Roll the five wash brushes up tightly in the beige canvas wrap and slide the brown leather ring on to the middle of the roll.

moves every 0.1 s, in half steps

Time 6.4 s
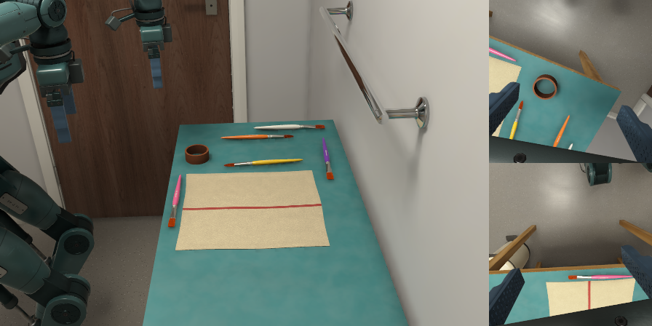C530 R417609474499600499480501598110e378561411 L447617551499600500480499598110e408566614

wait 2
R500500498500502500500
R502500498502506500500
R503502495502510500500
R503502493504514499500e489506496
R505502493506516501500
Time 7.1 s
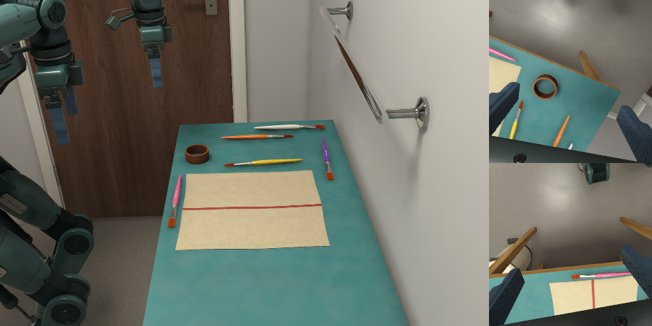C530 R417610473500600501487499599110e377562410 L447617551499600500480499598110e408566614

R505502493506520501500e489514492
R507504493506524501500e491518491
R507504493508526501500e489522492
R507506493511528502500e489526492
R509508494511530504500e491526491
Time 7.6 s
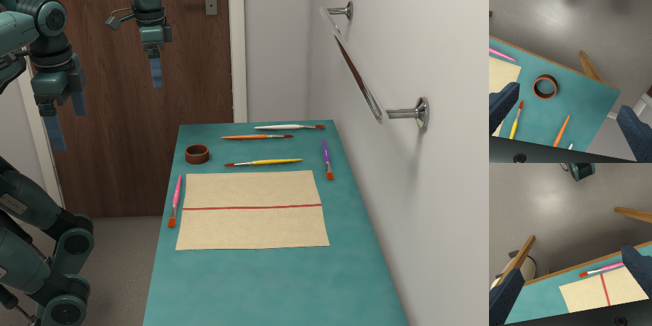C530 R419611472499600508508492599110e375567408 L447617551499600500480499598110e408566614

R510510496511532504500e495532493
R510512500511532504500e497536492
R511512504513532506500
R513512508513534508500e503534495
R514512510513532508500e510534496
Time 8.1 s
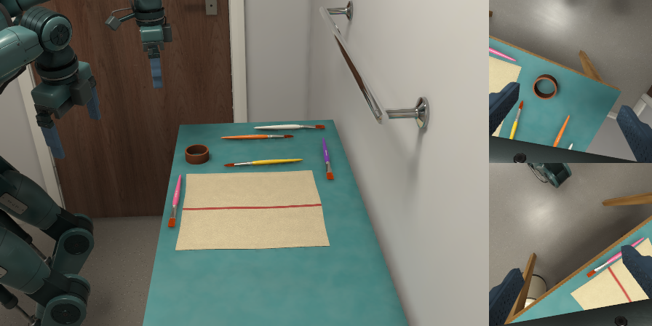C530 R422614473498598520537482591110e374576407 L447617551499600500480499598110e408566614

R515512516512530510500
R515512520512530510500
R516514524510528513500e525528506 Le498500500
R517512528508526511500e532526507
R519508531506526511500e538524510
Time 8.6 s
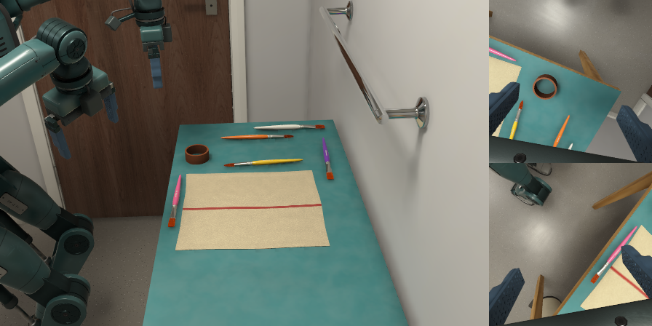C530 R426617478496595530561479576110e380585408 L447617551499600500480499598110e408566614

R517510532504524514500e541518516
R518508534500522512500e543512515
R516506534498522511500e541500516
R515504532495522509500e539494516
R517502530493520509500e542492520
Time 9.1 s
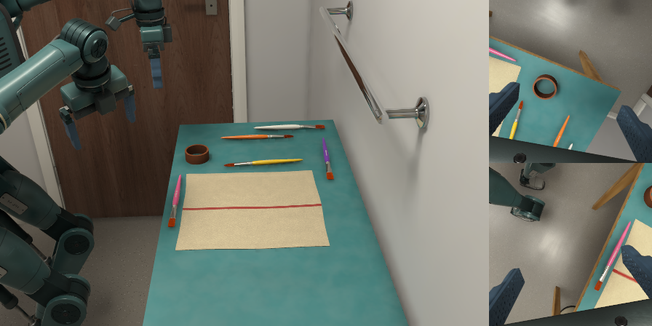C530 R430618487492595530578487562110e391587412 L447617551499600500480499598110e408566614

R517502528491520508500e542486520
R516502524489520506500e537478518
R515500520488520504500e533476519
R517498516486520504500e531472519 Le500494498
R516498512486520502500e528466522
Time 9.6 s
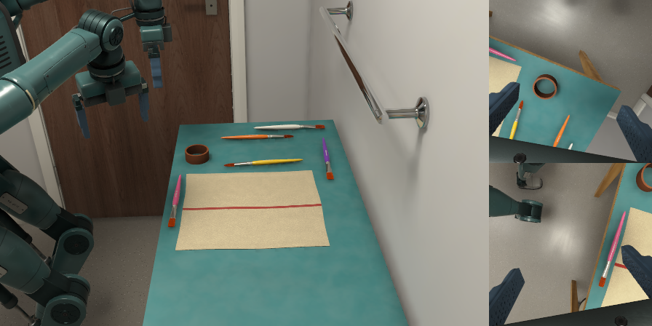C530 R434619492492597521588497547110e400581418 L447617551499600501480499598110e408566614

R517496507486518500500e523468519
R517494503486518498500e519466517
R514496500486518498500e515464516
R514494498485518496500e512468514
R514492496487516496500e510474513
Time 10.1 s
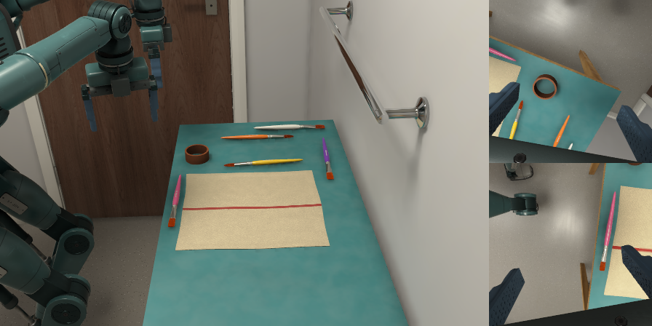C530 R439617493496600509595501532110e405573422 L447617551499600500480499598110e408566614

R511494494489514496500e506472511
R511494494491512497500e503476508
R509494494491510497500e503480508
R507496495493508497500e501482506
R505498495496506499500
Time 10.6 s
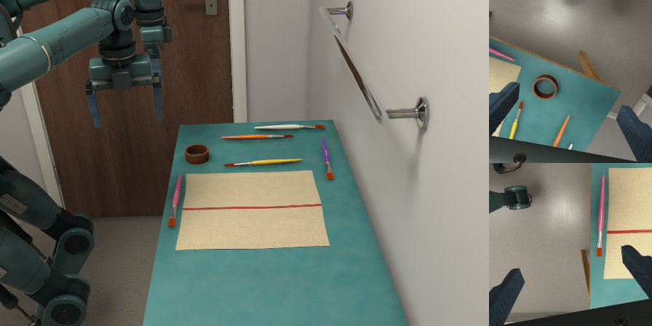C530 R441616491500600501598500521110e406567424 L447617551499600500480499598110e408566614

R502498498498504498500
hold
hold
hold
B501499499
B505495497
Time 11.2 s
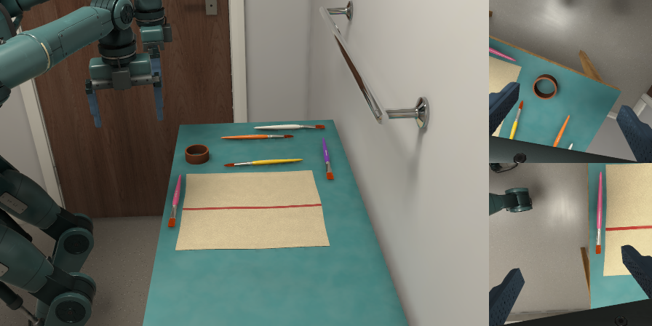C530 R442615491500600500598500520110e406566424 L447617550499600500480499598110e408566614

B510490495
B516484492
B521478489
B526474486
B530470484
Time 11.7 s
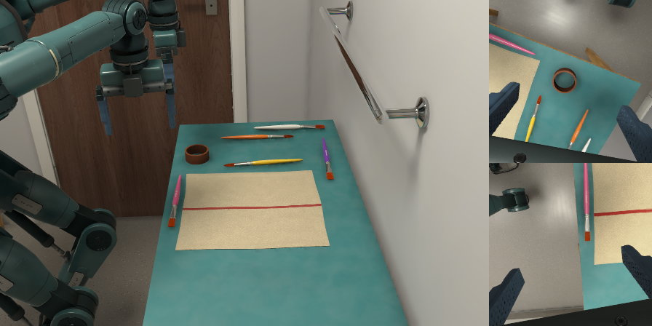C530 R450615480500600500599500516110e413566415 L457617540499600500484500599110e421566604

B532467483
B535464482
B536462481
B538461480
B537461480
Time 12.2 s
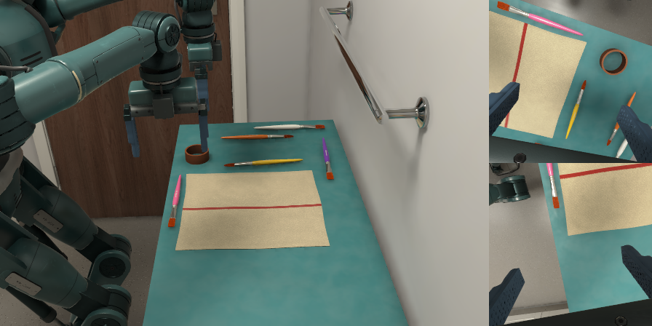C530 R468616457500600500600500510110e426566395 L479617516499600501490499600110e446566583

R500500500 B536462480
B534464481
B532467482
B529471485
B525475487
